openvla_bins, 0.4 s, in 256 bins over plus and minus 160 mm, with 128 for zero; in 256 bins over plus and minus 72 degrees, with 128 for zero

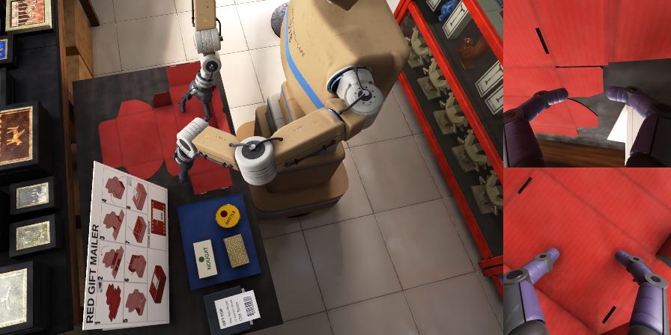R -213 -186 1347, -34 68 65, -77 -60 22, 76, tips 0 -46 146, 0 46 146. L -245 -3 1257, -33 28 90, 17 96 -24, 46, tips 0 32 130, 0 -31 131. Base. Camera 1191, 4 -39 -92

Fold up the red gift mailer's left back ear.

128 128 128 128 128 128 153 128 128 128 128 128 128 125 137 142 131 127 124 94 128 128 128 128 128 128 128 128 128
